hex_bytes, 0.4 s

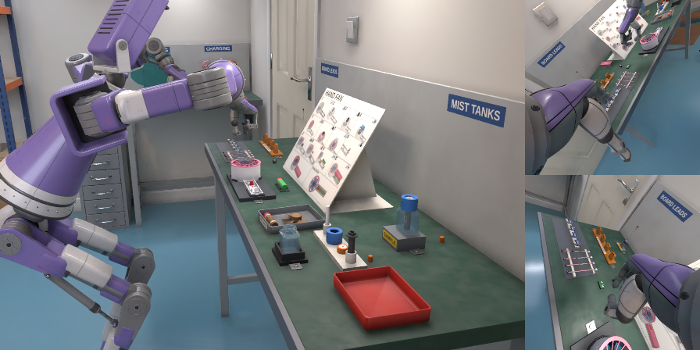R -68 363 1540, 0 100 0, 57 0 82, 7, tips 17 32 106, 18 63 108, 6 43 74, -10 40 66. L -322 293 1860, 0 100 0, -93 0 36, 96, tips 15 12 123, 21 -106 124, 4 -106 125, -13 -107 122. Base. Camera 480, 0 31 95, 100 1 0

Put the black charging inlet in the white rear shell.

7A28FE8577FF802975EDB800800800800800800800800800800800800800800800800800800000800800800800800800800800800800800800800800800
